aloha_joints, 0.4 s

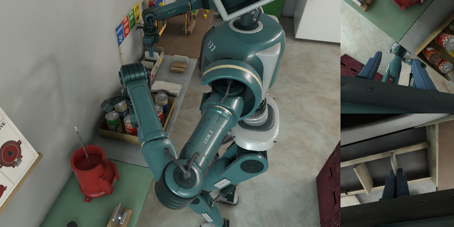R joints 73 63 -85 91 -98 79 -150, 473 -376 860, 1 1 -100, -4 -100 -1, 3. L joints 90 80 -69 136 -75 104 -99, 294 297 1045, 1 0 -100, 40 -92 0, 61. Torso joints 393. Base. Camera 50 829 1692, 19 -68 -71, -97 -24 -3
[1.564, 1.400, -1.206, 2.378, -1.317, 1.814, -1.723, 0.56, 1.272, 1.103, -1.482, 1.580, -1.705, 1.385, -2.624, 0.02, 0.393, 0.000, 0.000, 0.000]

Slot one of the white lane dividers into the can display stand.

[1.564, 1.397, -1.206, 2.376, -1.318, 1.815, -1.722, 0.56, 1.258, 1.096, -1.487, 1.567, -1.711, 1.366, -2.629, 0.00, 0.393, 0.000, 0.000, 0.000]
